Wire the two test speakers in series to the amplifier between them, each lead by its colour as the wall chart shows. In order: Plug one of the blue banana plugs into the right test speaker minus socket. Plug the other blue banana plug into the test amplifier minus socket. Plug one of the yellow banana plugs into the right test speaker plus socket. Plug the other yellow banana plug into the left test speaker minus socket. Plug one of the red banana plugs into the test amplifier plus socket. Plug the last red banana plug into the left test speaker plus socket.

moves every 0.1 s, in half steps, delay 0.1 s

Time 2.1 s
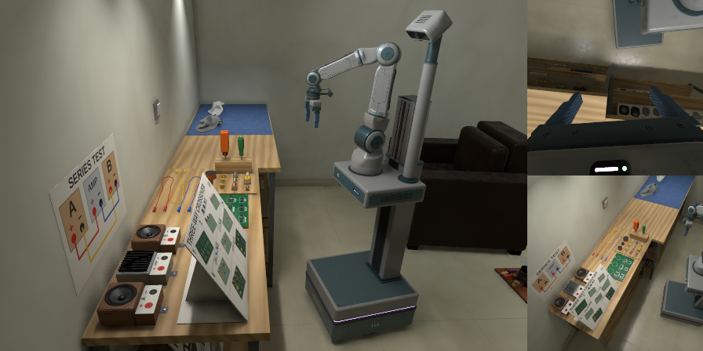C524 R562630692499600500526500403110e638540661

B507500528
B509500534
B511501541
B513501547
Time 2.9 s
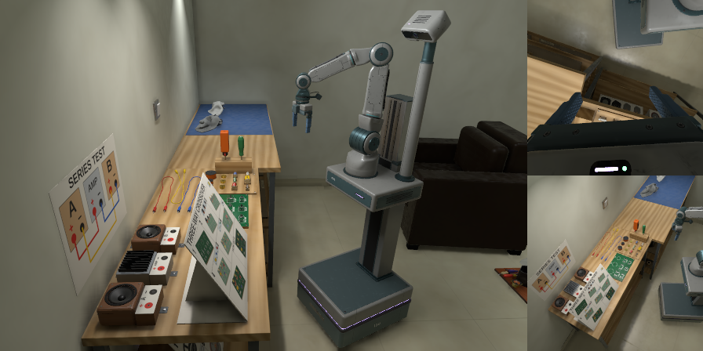C524 R545630668500600500548500412110e628540657

B520502572
B521502576
B522502579
B523502580
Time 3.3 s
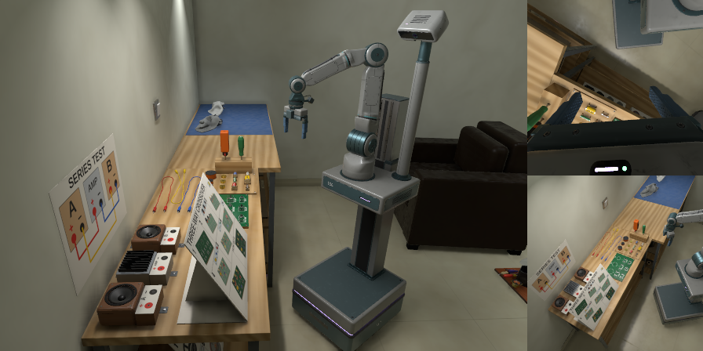C524 R536630644500600500566500425110e620540651

B524502583
B524502585
B524502586
B524502586
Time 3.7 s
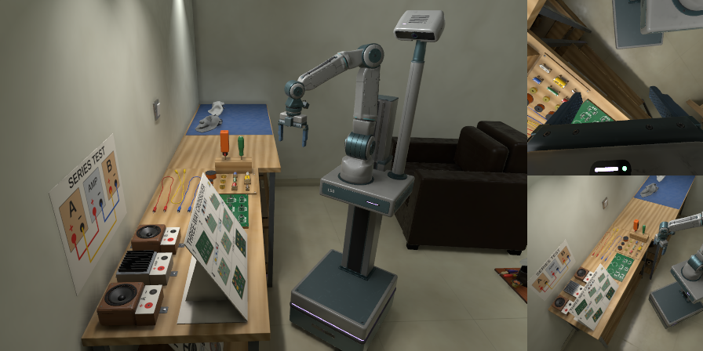C524 R533630614500600500583500444110e612540642

B524502585
R501500498 B524502584
B524502582
B523502580
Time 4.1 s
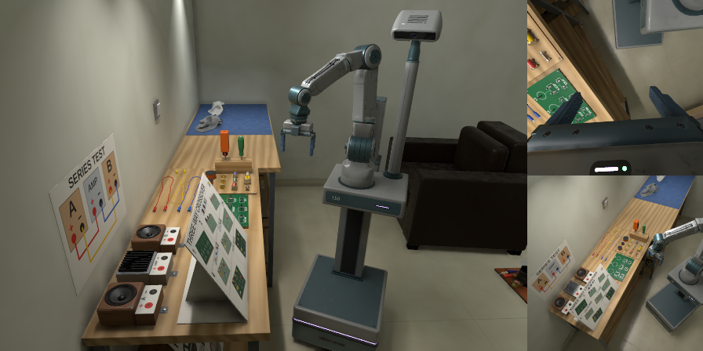C524 R537630585500600500594500466110e606540631

B522502578
B521502575
B520502570
B519502565
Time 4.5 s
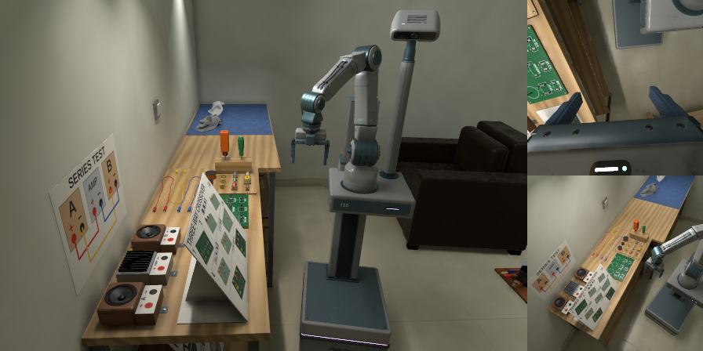C524 R546630559500600500599500489110e603540620

R499500502 B517502560
B515501555
B514501549
B513501544
